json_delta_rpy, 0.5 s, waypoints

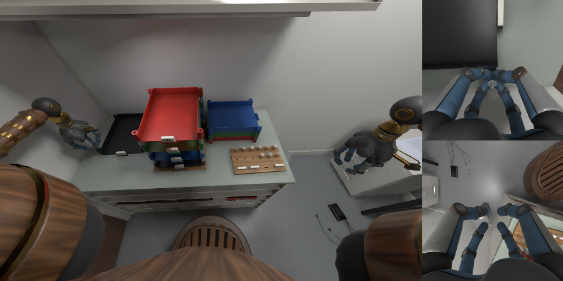R 437 -561 214, -9 -10 -99, 35 93 -12, 38, tips 0 -29 179, 28 0 179, 0 29 179, -29 0 179. L 502 732 89, 0 0 -100, -63 -78 0, 13, tips 0 16 178, 17 0 178, 0 -16 178, -16 0 177. Base. Head 5 54. Camera 107 7 765, 59 5 -81, 9 -100 0

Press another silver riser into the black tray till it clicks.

{"right": {"position": {"x": -0.5, "y": -1.3, "z": -0.5}, "grip": 0.20, "index": {"index_x": 0.4, "index_y": 0.0, "index_z": 0.1}, "middle": {"middle_x": 0.0, "middle_y": 0.0, "middle_z": 0.3}, "ring": {"ring_x": 0.3, "ring_y": 0.6, "ring_z": 0.3}}, "left": {"position": {"x": -0.3, "y": -1.2, "z": -27.9}, "rotation": {"roll": -0.1, "pitch": -0.1, "yaw": 0.0}, "grip": 0.00, "thumb": {"thumb_x": 0.5, "thumb_y": -16.8, "thumb_z": -10.7}, "index": {"index_x": -23.6, "index_y": 1.0, "index_z": -14.7}, "middle": {"middle_x": 1.0, "middle_y": 21.6, "middle_z": -13.6}, "ring": {"ring_x": 21.7, "ring_y": 1.4, "ring_z": -13.7}}, "base": {"forward": -0.1, "left": -0.2, "turn_left": 0.0}}
